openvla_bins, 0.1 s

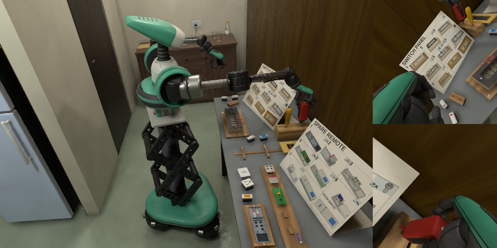R 650 -98 1434, 11 93 34, 99 -9 -8, 36, tips 15 19 125, 23 69 125, 7 70 125, -9 40 58, -21 40 53. L 217 -373 1766, 10 82 56, -97 -5 23, 7, tips 17 -31 106, 18 -63 108, 7 -43 74, -10 -40 66, -21 -39 60. Base. Camera 993, -10 -82 -56

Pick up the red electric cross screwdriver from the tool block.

127 123 125 128 128 128 57 128 128 128 128 128 128 128 128 128 128 128 128 128 128 128 128 128 128 130 142 138 19 128 128 128 128 128 128 128 128 128 128 128 128 128 128 128 128 128 128
